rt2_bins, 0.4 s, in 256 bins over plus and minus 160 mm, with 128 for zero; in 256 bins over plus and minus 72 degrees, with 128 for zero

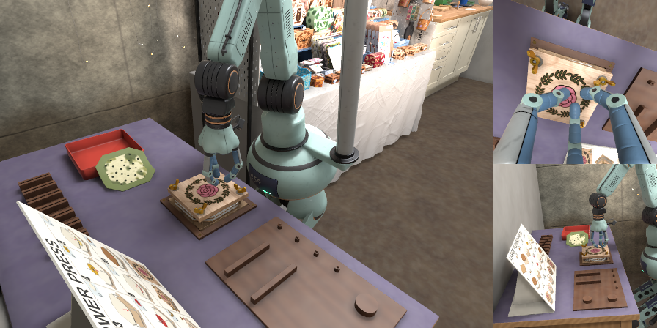R 295 112 88, 1 -1 -100, 24 97 -1, 19, tips 0 -18 147, 16 9 146, -15 9 147. Base. Camera 690 650 560, -56 -62 -54, -75 66 1

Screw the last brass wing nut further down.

0 109 147 128 128 128 215 220 128 128 128 128 128 128 128 128 128 128 128 128
